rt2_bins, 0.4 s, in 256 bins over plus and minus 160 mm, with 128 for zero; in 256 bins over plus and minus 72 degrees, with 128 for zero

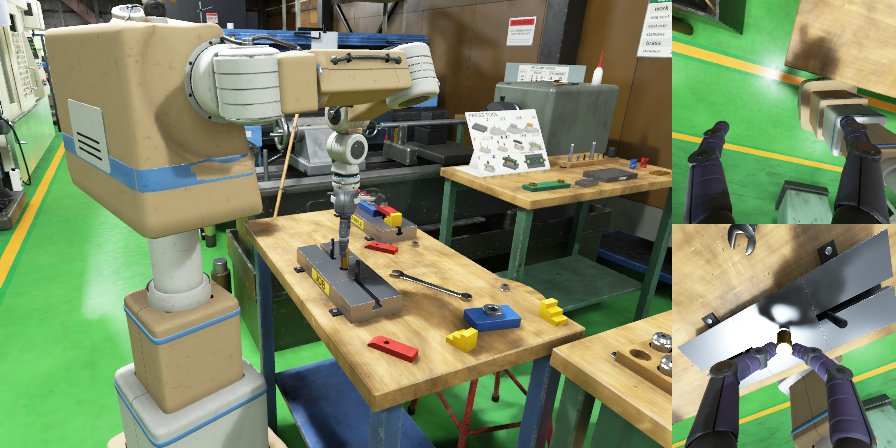R 343 -131 91, -1 -1 -100, -74 -68 1, 13, tips 0 -15 145, 0 15 146. L 325 400 240, 0 0 -100, 0 -100 0, 126, tips 0 75 146, 0 -74 147. Base. Camera -330 -846 520, 63 69 -35, 75 -67 1

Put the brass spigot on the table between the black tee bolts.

0 128 128 123 128 128 128 255 128 128 128 128 128 128 128 128 128 128 128 128 0 128 128 128 128 128 128 128 128 128
